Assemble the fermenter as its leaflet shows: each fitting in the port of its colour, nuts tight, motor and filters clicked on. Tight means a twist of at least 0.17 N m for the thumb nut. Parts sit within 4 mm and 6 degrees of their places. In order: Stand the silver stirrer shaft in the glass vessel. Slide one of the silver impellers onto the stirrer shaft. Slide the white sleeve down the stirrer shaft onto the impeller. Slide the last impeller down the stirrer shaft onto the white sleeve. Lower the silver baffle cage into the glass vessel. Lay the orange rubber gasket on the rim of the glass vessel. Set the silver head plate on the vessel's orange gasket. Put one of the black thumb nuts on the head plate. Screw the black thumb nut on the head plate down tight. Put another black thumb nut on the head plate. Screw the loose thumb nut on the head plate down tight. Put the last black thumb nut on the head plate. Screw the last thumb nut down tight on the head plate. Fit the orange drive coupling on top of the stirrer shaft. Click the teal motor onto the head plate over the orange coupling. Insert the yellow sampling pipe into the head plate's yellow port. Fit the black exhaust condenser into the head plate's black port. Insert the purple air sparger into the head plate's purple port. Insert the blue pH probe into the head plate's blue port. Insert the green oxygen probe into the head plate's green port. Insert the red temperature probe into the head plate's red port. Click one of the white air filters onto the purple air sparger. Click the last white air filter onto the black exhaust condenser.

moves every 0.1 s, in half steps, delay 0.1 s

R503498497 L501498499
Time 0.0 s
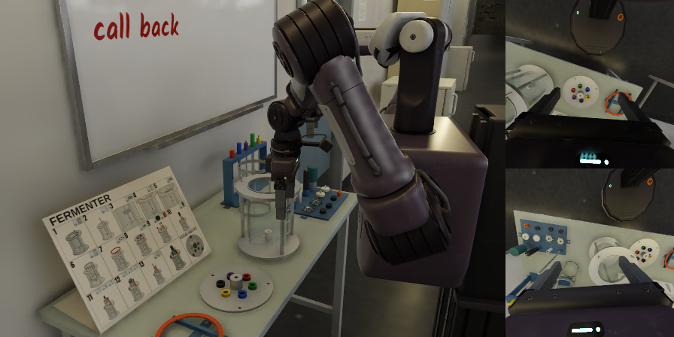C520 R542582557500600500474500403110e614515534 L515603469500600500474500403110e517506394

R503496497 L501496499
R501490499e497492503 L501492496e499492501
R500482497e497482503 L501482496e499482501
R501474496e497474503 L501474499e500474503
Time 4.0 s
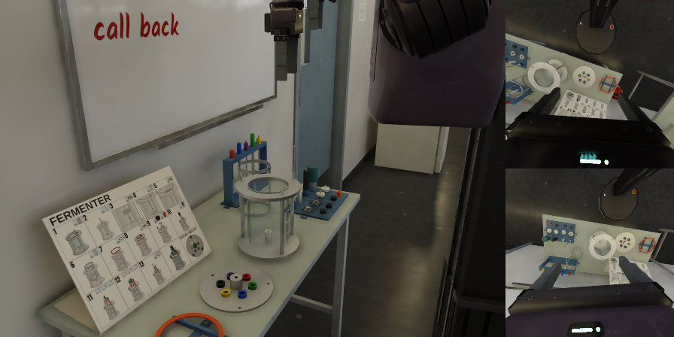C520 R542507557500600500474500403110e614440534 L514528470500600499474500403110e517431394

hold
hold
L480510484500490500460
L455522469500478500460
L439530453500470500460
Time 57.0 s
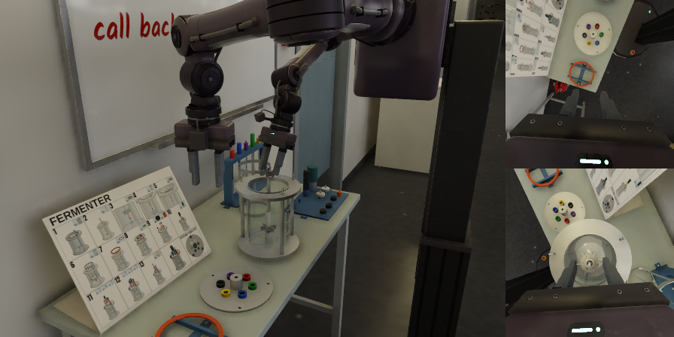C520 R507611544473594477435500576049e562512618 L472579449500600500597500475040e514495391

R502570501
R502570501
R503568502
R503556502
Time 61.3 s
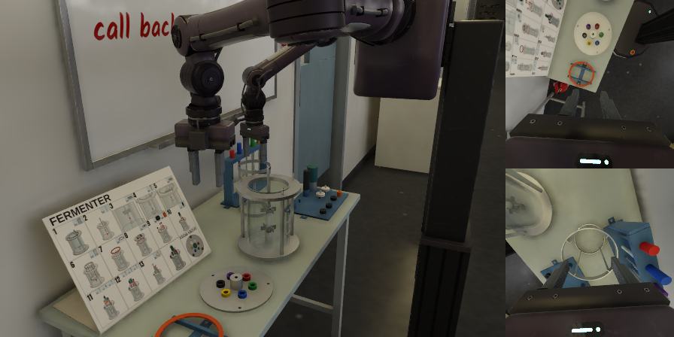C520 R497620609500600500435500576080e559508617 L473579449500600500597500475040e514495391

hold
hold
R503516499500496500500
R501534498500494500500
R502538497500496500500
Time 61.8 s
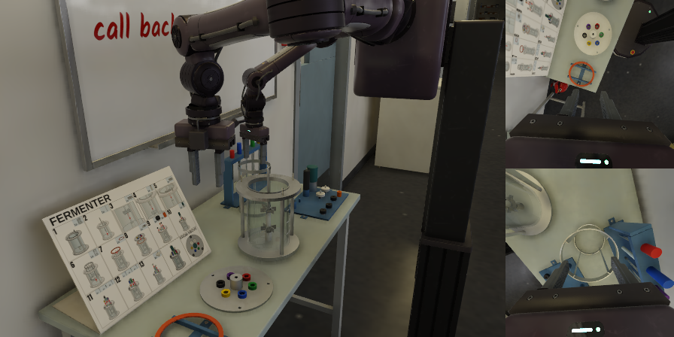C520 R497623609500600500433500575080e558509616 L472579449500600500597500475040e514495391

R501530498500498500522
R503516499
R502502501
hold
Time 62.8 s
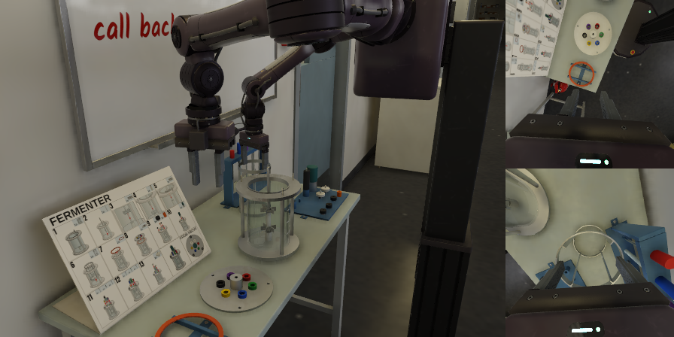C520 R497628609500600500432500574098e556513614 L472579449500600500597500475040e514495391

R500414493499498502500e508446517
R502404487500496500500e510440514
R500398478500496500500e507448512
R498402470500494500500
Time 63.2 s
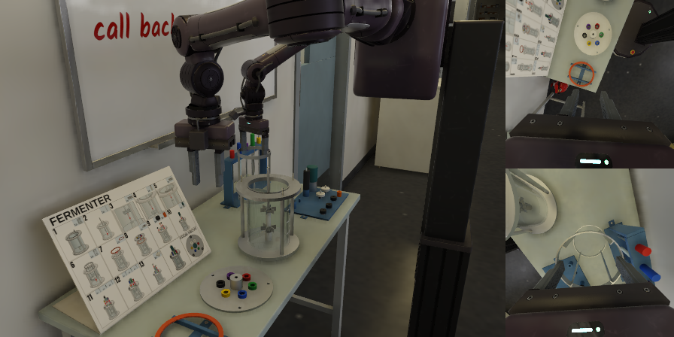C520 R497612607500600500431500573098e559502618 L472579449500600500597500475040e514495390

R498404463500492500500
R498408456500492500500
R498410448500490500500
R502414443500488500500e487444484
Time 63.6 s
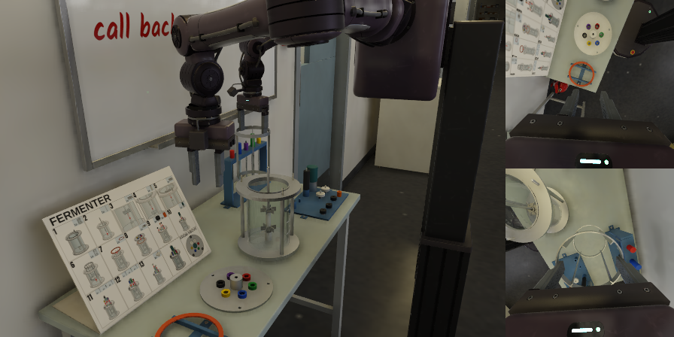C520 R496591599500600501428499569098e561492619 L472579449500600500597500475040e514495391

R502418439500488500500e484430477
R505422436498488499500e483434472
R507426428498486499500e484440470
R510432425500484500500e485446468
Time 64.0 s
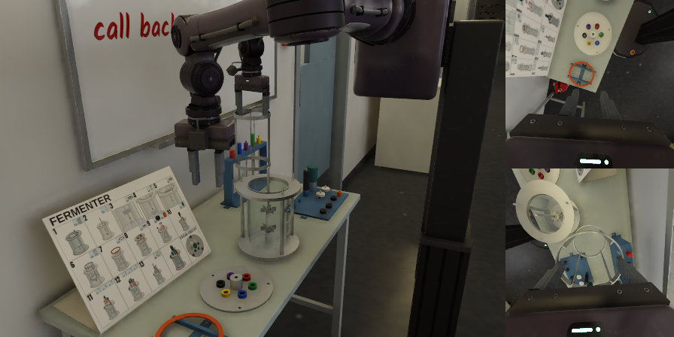C520 R496573585500600500422500562098e559478615 L472579449500600500597500475040e514495391

R515440421500482500500e485452466
R521452415500480500500e485450461
R527464410499480502500e482460462
R532478409500480500500e477478466
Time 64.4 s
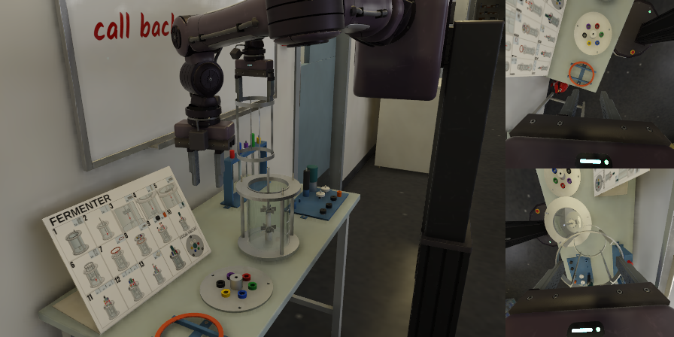C520 R498560567500600500414500551098e556466608 L472579449500600500597500475040e514495391

R537494409500478500500e472490467
R540512416500478500500
R530542445500486500500
R514568478498494499500
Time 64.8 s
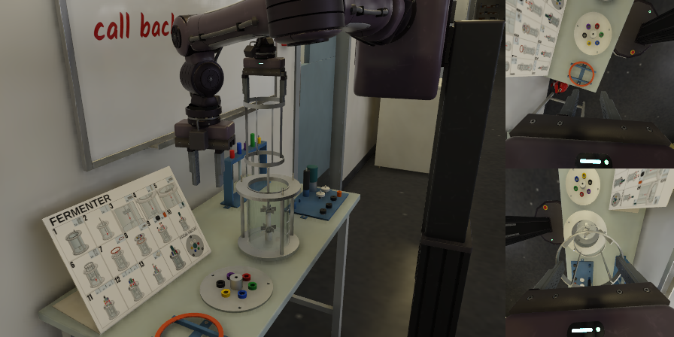C520 R506559547500600501407500536098e551463600 L472579449500600500597500475040e514495391

R505564496
R503546502
R503522502
hold
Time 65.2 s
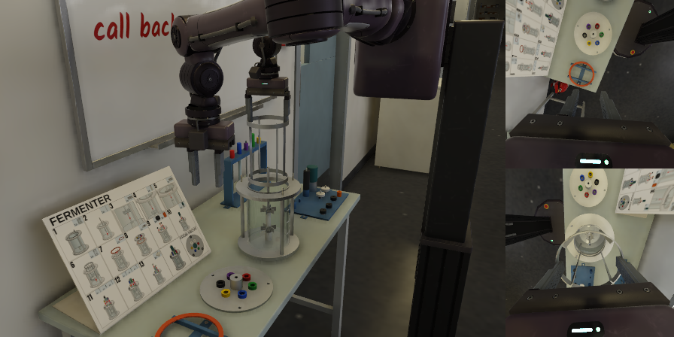C520 R507572544501600500406500533098e546470599 L472579449500600500597500475040e514495391

R506496499
hold
hold
hold
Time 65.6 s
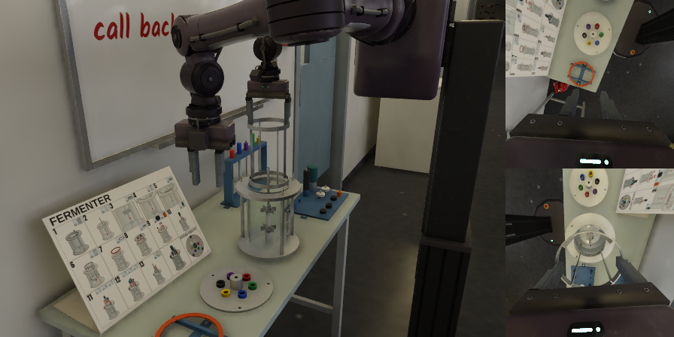C520 R507573544500600500406500533098e545471599 L473579449500600500597500475040e514495391

hold
hold
hold
R504508501501498503500
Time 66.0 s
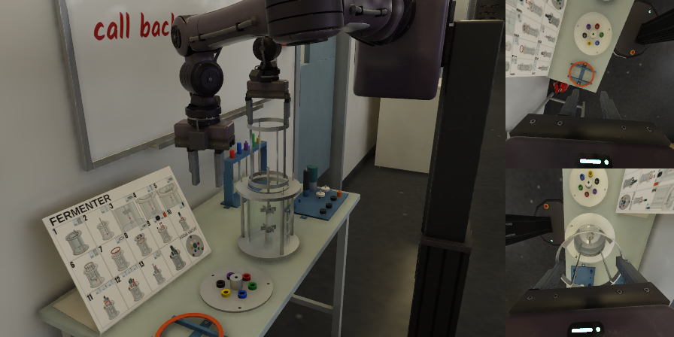C520 R507573544501600500406500533098e546471599 L472579449500600500597500475040e514495391

R504520501
R504530501
R502538501
R502552501
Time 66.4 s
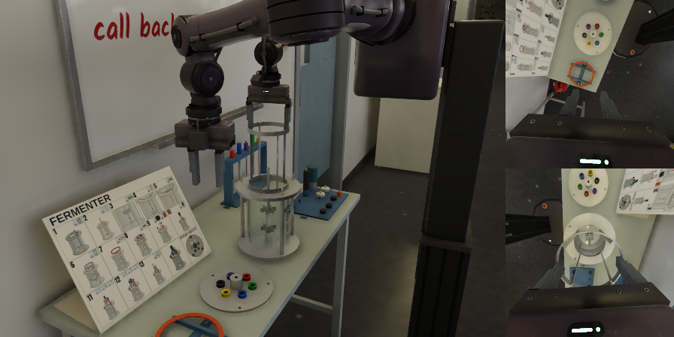C520 R507577544499600500405499533098e544473599 L472579449500600500597500475040e514495391

R502562501
R503568502
R503568502
R504566501e482538483
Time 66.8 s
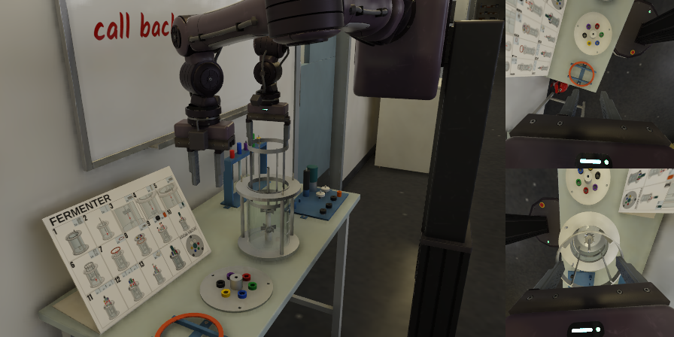C520 R507591544500600500405499533098e541482597 L472579449500600500597500475040e514495391

R504566501
R504566501
R502566501
R502566501e493562493 Le493498503
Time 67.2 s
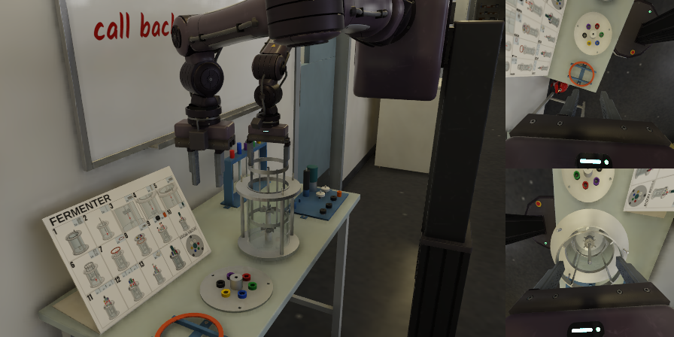C520 R507607544499600500405499533098e537491594 L472579449500600500597500475040e514495391

R503564502e499568497
R503554502e502560497
R504540501e504548498
R504520501e504530501
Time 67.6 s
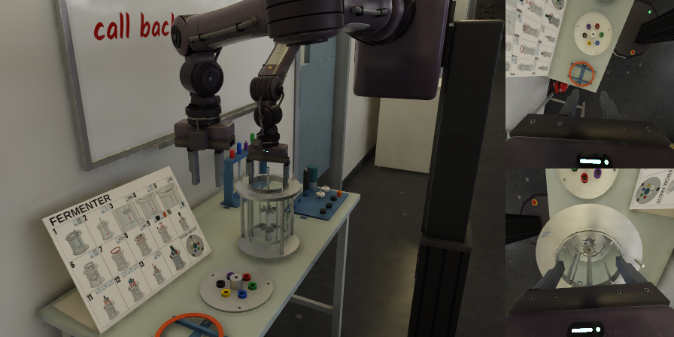C520 R507621544500600501405499532098e537504593 L472579449500600500597500475040e514495391

hold
hold
hold
R502500501500500500490
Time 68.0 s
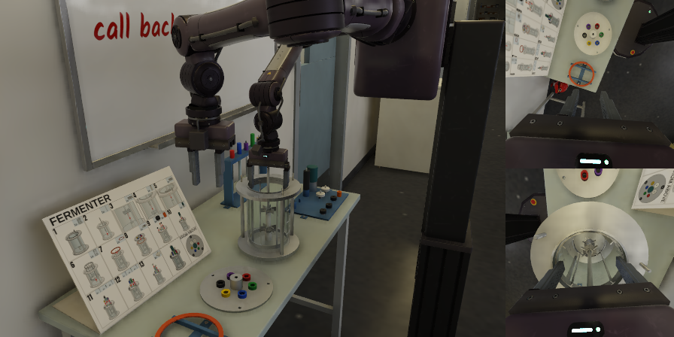C520 R507624544500600501405500533098e538508594 L472579449500600500597500475040e514495391

R502500501500500500490
R502500501500500500490
hold
R504500501500500500496
hold
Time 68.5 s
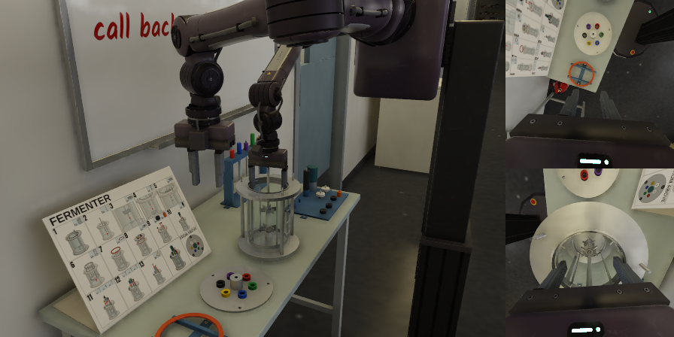C520 R507624544500600501405500533088e537508594 L472579449500600500597500475040e514495391

hold
hold
R502498501
hold
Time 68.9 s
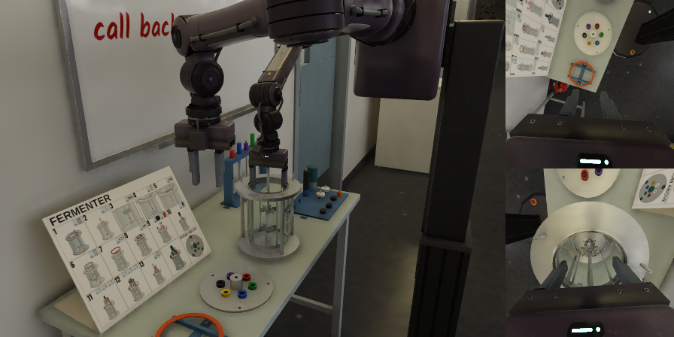C520 R507624544500600501405500533086e537508594 L472579449500600500597500475040e514495391

hold
hold
R503468499 L494524501500502500488
R504436501 L484552499500504500500
R503416502 L475574498500506500500
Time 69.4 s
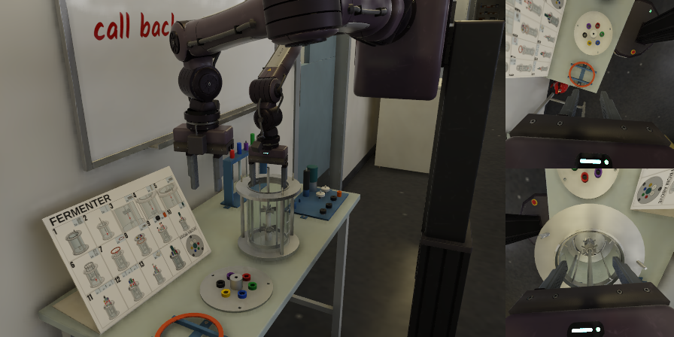C520 R507619544500600501405499533086e538506594 L471583449501600500596499474040e513495391

R504410508 L471584497500508500500
R523440534500502500500 L468590498501508503500e460514531
R543480565500504500460e521488526 L468590498501508503500e461524534
R555512580500504500460e549492557 L469588499501508503500
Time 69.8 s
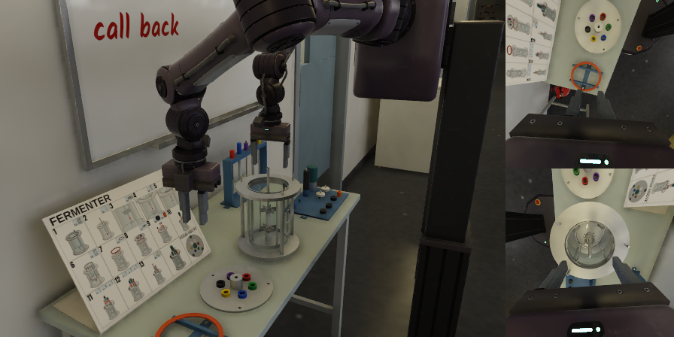C520 R510604549500600501406499534086e541496601 L464603448501600500595499468028e505496397

R558528582497504501460 L472590498502508501500e457524546
R563540578498504499460 L471590497500508500500
R562542573500504500500 L468588498501508503500
R565550568500504500500e583554556 L469592496501508503500
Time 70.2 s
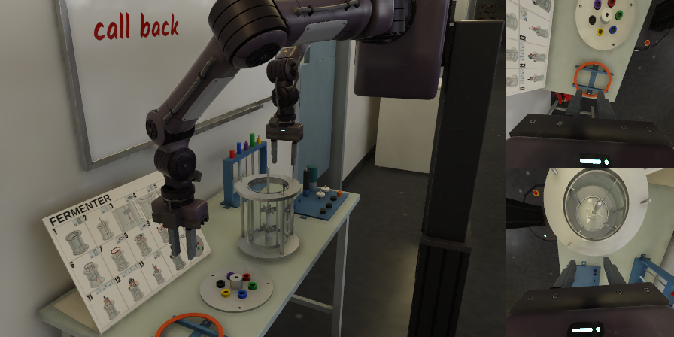C520 R523611566500600500407500536046e554495614 L456623448501600500593499462028e496502407

R564550562500504500500e592566552 L467590495501508503500
R566556563500504500500e587552539 L469590496502508501500
R565560558500504500500e574540526 L469590496500508500500
R564562555500506500500e573540517 L469586496499508502500
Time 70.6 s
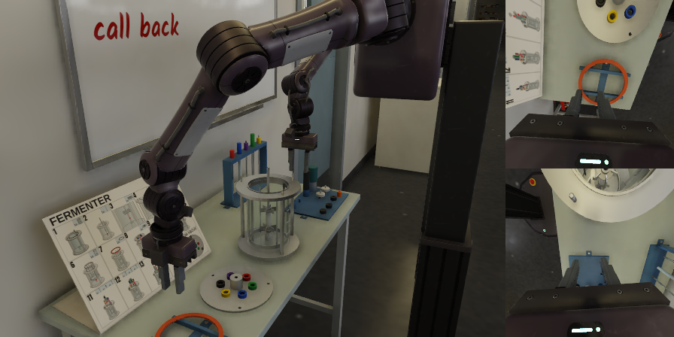C520 R536623580500600500408500539040e573506625 L449644446501600500590499457028e490513420

R564566552500506500500e563536511 L473580497501506503500
R561568548500506500500e550526507 L479560498501504503500
R561570546e549532502 L487540498500504500500
R561570546501504503500 L494518498
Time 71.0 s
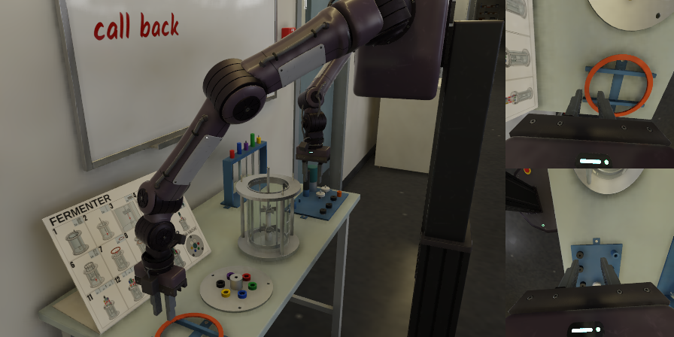C520 R550638592500600500410500543040e587514628 L443660446501600500588500453028e489529435

R561570546501506503500
R558568543500506500500 L501498498501500503500
R554562538500504500500
R540548530500504500500
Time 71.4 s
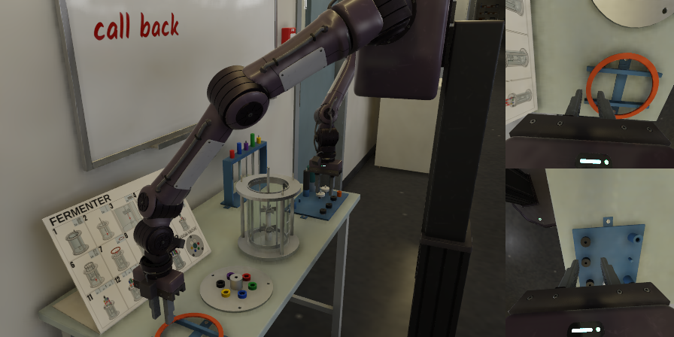C520 R563654602500600500411500546040e595520627 L443662446500600500588500452028e490532438

R527532521
R513514509
R506504502
hold
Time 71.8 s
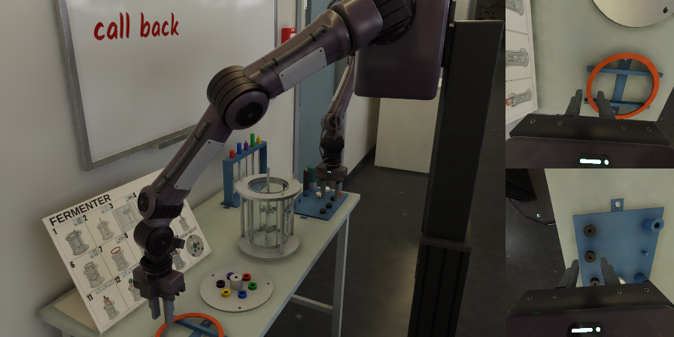C520 R568660606500600500412500548040e596523626 L442662446500600500588500452028e490533438

hold
hold
hold
R499498497
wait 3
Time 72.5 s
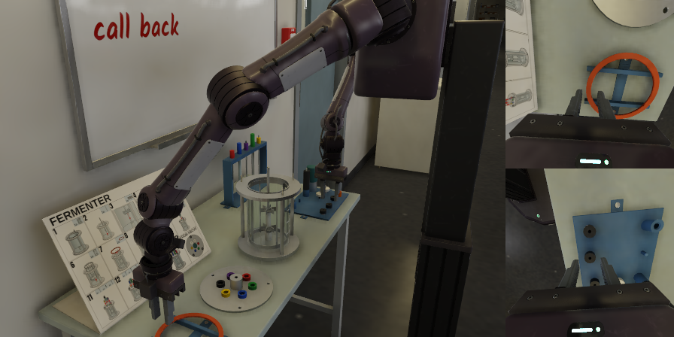C520 R567660605500600500412500548040e596523626 L442662446500600500588500452028e490532438

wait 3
L502512504
L503524507
L503528507
L503522502
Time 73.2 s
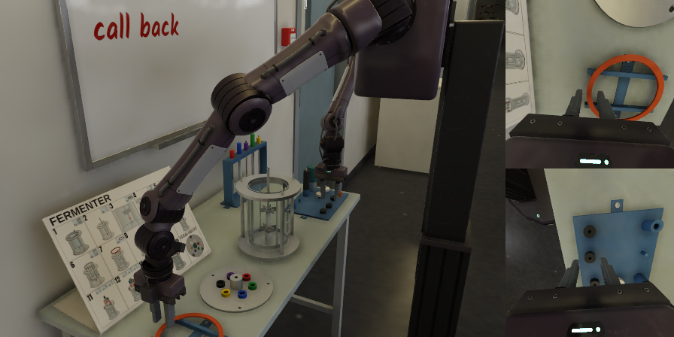C520 R567660605500600500412500548040e596523626 L442666447500600500588500452028e492536441

L504510501
hold
R501498498
L503498499500500500472
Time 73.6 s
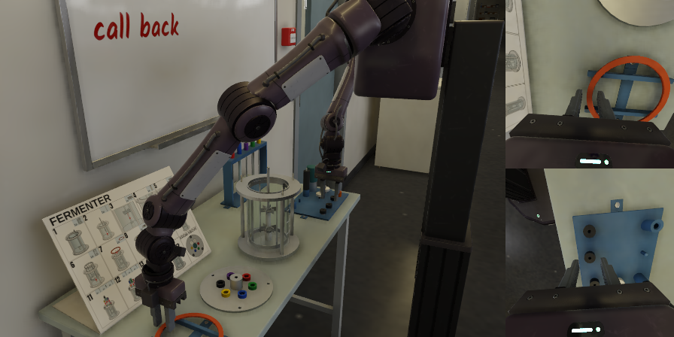C520 R567660605500600500412500548040e596523626 L442668447500600500588500452028e494541445

hold
hold
hold
hold
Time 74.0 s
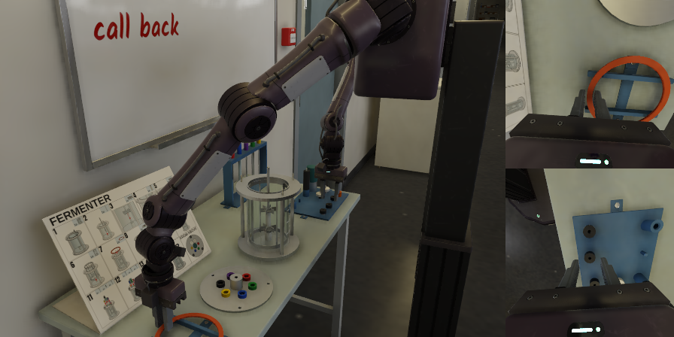C520 R567660605500600500412500548040e596523626 L442668447500600500588500452011e494541446

hold
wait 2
L498470511500498500500
L495442526500494500500
L492426545500486500500
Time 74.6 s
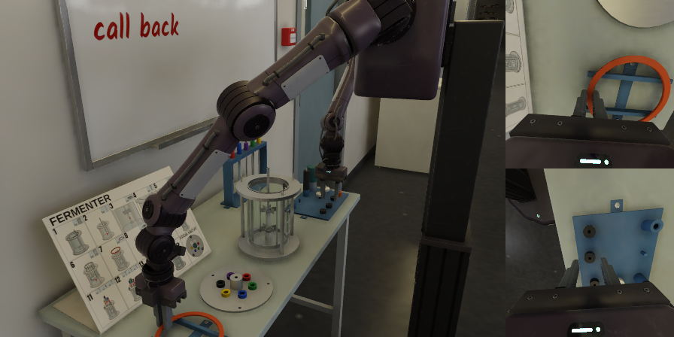C520 R567660605500600500412500548040e595523626 L442666448500600500588500453010e493538444

L491424564500482500500
L490424575501480498500
L495428579501478498500
L501430580498478499500
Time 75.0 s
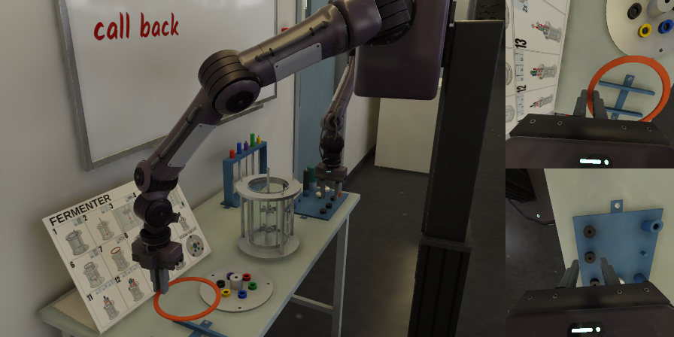C520 R567660605500600500412500548040e595523626 L439650461500600501593501464010e486524439

L506430581498478499500
L510432582501478498500
L516432580501478498500
L523434581500478500500
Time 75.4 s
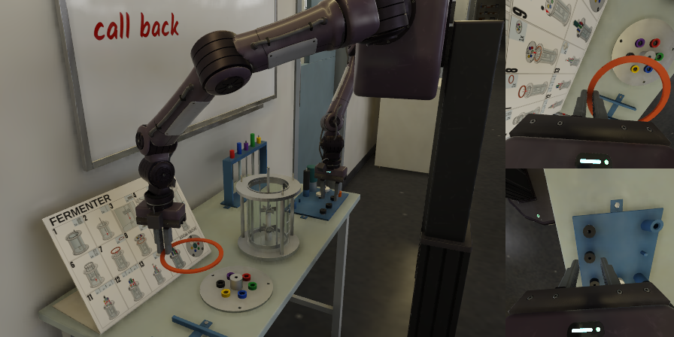C520 R567660605500600500412500548040e596523626 L440635480500600500598500481010e483517441

L529438582500478500500
L535440581500478500500
L540442577500478500500
L548444576500476500500
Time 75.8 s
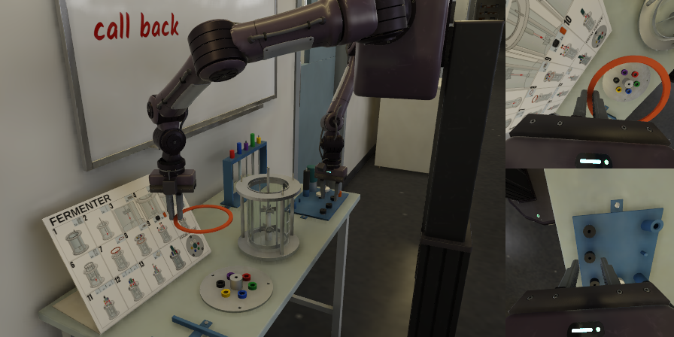C520 R567660605500600500412500548040e596523626 L446621498500600500600500498010e481512445

L555446573501476498500
L561450570501476498500
L566452566500474500500
L572454561500474500500
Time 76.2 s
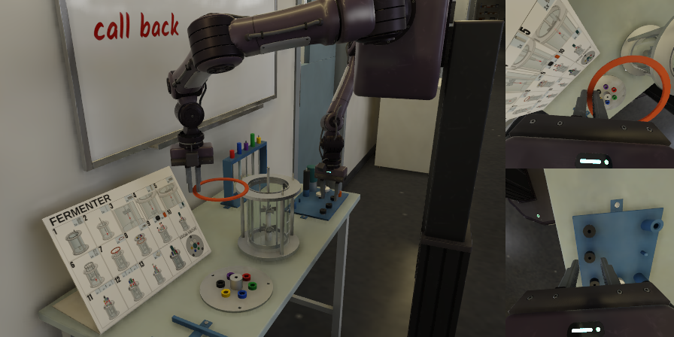C520 R567660606500600500412500548040e596523626 L457609515500600501599500516010e481509450

L577456557500474500500e497478544
L585462552501474498500e498472547
L591472544501474498500e500474543
L595494535501472498500e503490545
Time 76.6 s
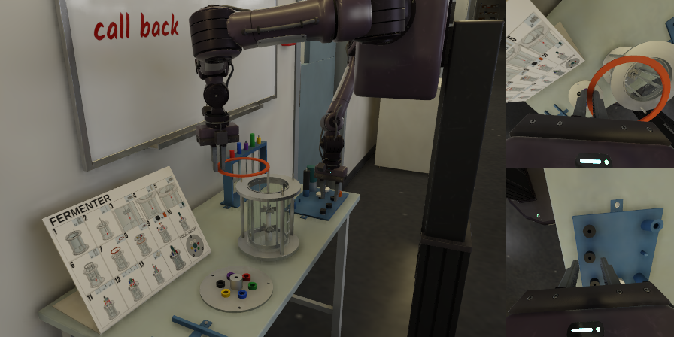C520 R567660606500600500412500548040e596523626 L474599528499600501593500536010e480505458

L587516525500474500500e506506545
L557552512500484500500e508526534
L522580503
L504574498
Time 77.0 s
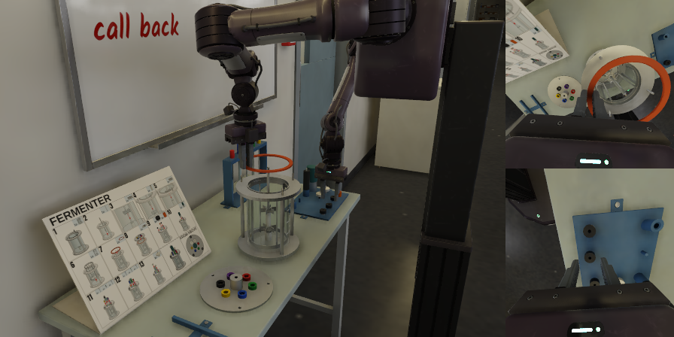C520 R568660606500600500412500548040e596523626 L492604535499600500586501551010e481506467

L498552496501500498500
L499524497
hold
hold
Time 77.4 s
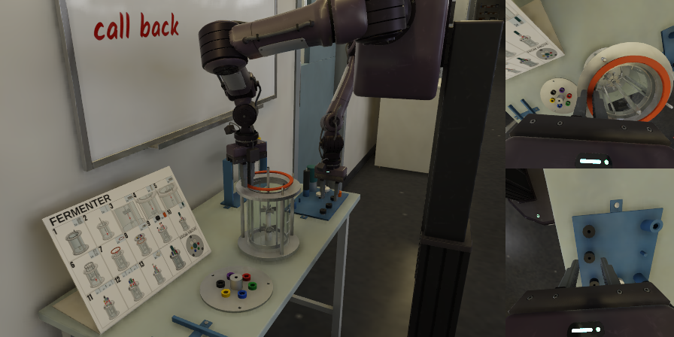C520 R567660606500600500412500548040e595523626 L492616535501600500585499552010e483513469

hold
hold
hold
L499500494
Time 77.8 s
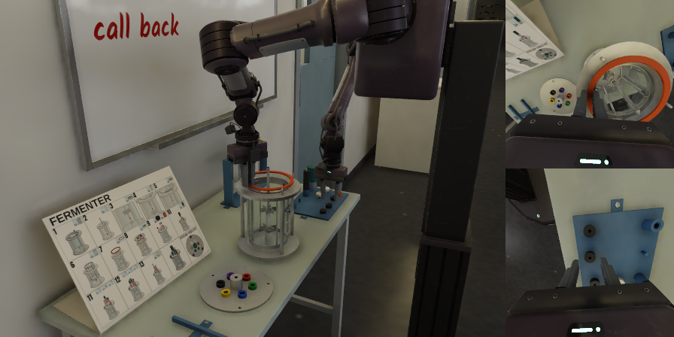C520 R568660606500600500412500548040e596523626 L492616535500600501586499552010e483513469

L499500494
hold
hold
hold
hold
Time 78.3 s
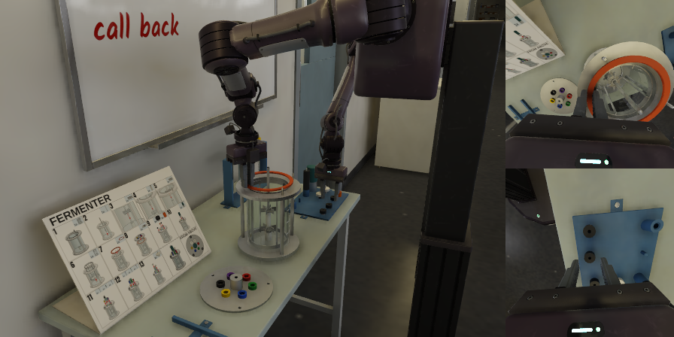C520 R567660606500600500412500548040e596523626 L492616534500600501586499552010e483513469

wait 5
L504508498499500502500
L504516498
L504512498501500503500
hold
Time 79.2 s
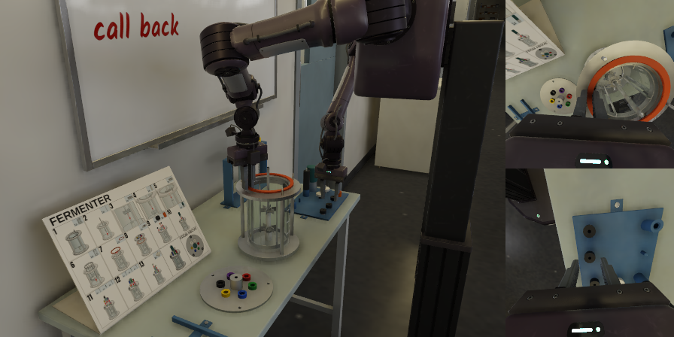C520 R567660606500600500412500548040e596523626 L492618535500600500586500552010e483514470

hold
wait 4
L501498498
hold
L499498497
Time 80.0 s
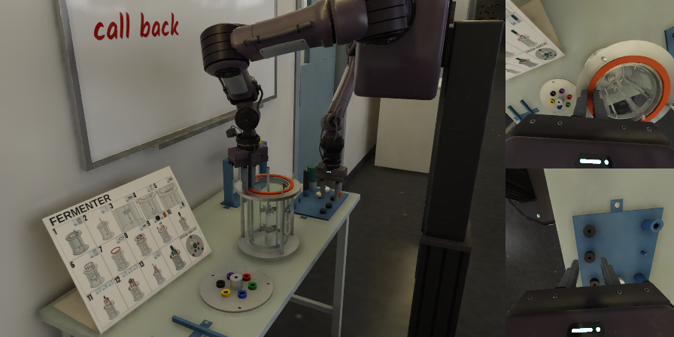C520 R567660606500600500412500548040e596523626 L492619535499600500586501552010e483514470

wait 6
L501500498500500500512
hold
L502498497
hold
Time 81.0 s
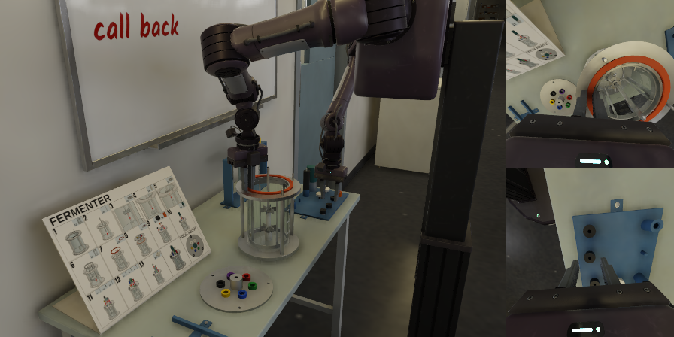C520 R567660606500600500412500548040e596523626 L492619535499600500586501552010e483514470

hold
hold
hold
hold
L495480482
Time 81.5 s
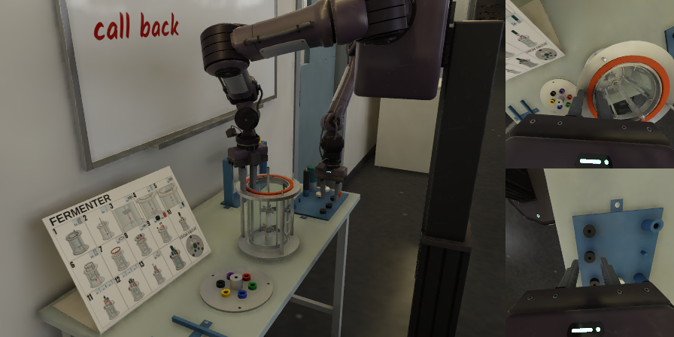C520 R567660606500600500412500548040e596523626 L492618535499600500586501552022e483514470

L486466464500500500528
L476474436
L471494413501502498500
L473514405
